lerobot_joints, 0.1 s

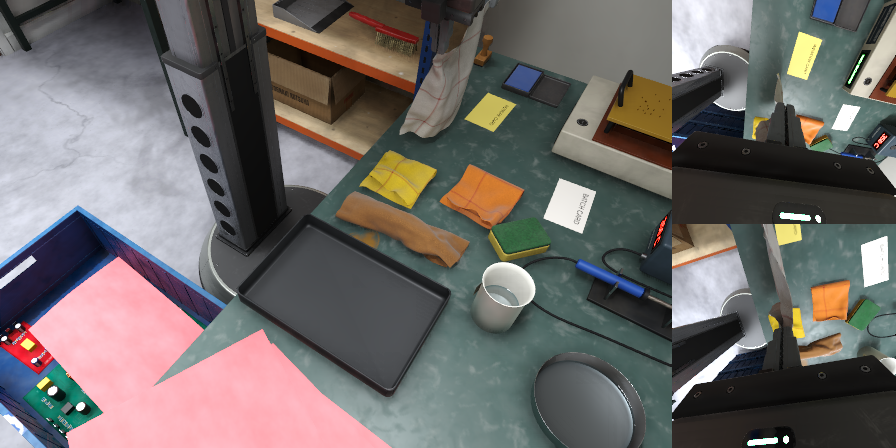R joints 79 -1 -102 105 -69 -16 104, 373 61 299, 0 22 -98, 100 -1 0, 2. L joints 78 44 -103 127 -79 -20 82, 376 277 287, 0 1 -100, 100 0 0, 2. Torso joints 945. Base. Camera 637 -634 741, -35 51 -79, 83 56 0
{"right_j1.pos": 79.4, "right_j2.pos": -1.3, "right_j3.pos": -101.9, "right_j4.pos": 105.4, "right_j5.pos": -69.0, "right_j6.pos": -16.5, "right_j7.pos": 104.0, "right_grip.pos": 2, "left_j1.pos": 77.9, "left_j2.pos": 43.7, "left_j3.pos": -102.8, "left_j4.pos": 126.6, "left_j5.pos": -78.7, "left_j6.pos": -19.7, "left_j7.pos": 82.3, "left_grip.pos": 2, "t1.pos": 945.2, "forward.pos": 0.0, "left.pos": 0.0, "turn_left.pos": 0.0}

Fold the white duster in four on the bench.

{"right_j1.pos": 79.0, "right_j2.pos": -2.1, "right_j3.pos": -102.3, "right_j4.pos": 104.7, "right_j5.pos": -69.1, "right_j6.pos": -16.7, "right_j7.pos": 104.2, "right_grip.pos": 0, "left_j1.pos": 81.3, "left_j2.pos": 41.1, "left_j3.pos": -106.5, "left_j4.pos": 128.3, "left_j5.pos": -80.2, "left_j6.pos": -18.9, "left_j7.pos": 86.8, "left_grip.pos": 0, "t1.pos": 944.2, "forward.pos": 0.0, "left.pos": 0.0, "turn_left.pos": 0.0}
